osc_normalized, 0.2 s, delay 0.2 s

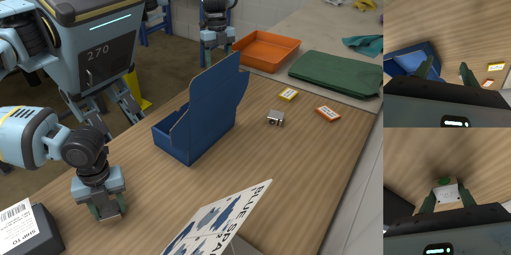R 558 -382 23, 14 -10 -99, 51 86 -1, 53. L 485 198 163, 17 -11 -98, 52 85 0, 66. Base. Camera 937 -479 595, -49 55 -68, 77 64 -4

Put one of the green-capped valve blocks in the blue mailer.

[0.000, 0.001, 0.073, 0.000, 0.000, 0.000, 0.19, 0.000, 0.000, 0.000, 0.000, 0.000, 0.000, -0.19, 0.000, 0.000, 0.000]
